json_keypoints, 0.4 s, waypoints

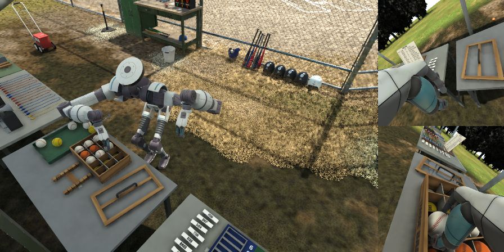R 617 -11 89, 0 0 -100, 72 70 0, 43, tips 22 15 153, 22 100 155, 9 56 78. L 534 594 340, 0 1 -100, -99 -13 0, 15, tips 21 -40 154, 34 -75 155, 9 -75 155. Base. Camera 1503 1026 1355, -69 -27 -67, -35 94 -1
{"right": {"points": [616.6, -11.8, 209.4, 594.1, -33.4, 89.3, 639.3, 10.5, 89.4], "thumb": [22.0, 14.9, 153.3], "index": [21.7, 100.2, 154.5], "middle": [8.9, 56.3, 78.4]}, "left": {"points": [534.9, 593.2, 459.8, 517.3, 592.0, 339.8, 551.5, 596.7, 339.7], "thumb": [21.3, -40.3, 153.6], "index": [33.7, -75.0, 154.9], "middle": [9.2, -75.4, 154.8]}, "base": [0.0, 0.0, 0.000]}

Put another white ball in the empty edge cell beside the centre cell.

{"right": {"points": [617.8, -11.3, 211.5, 600.7, -27.6, 91.4, 635.0, 5.8, 91.6], "thumb": [22.0, 20.9, 152.8], "index": [21.7, 94.2, 154.0], "middle": [8.9, 56.3, 78.3]}, "left": {"points": [534.9, 593.1, 459.6, 517.3, 592.0, 339.6, 551.5, 596.7, 339.5]}}
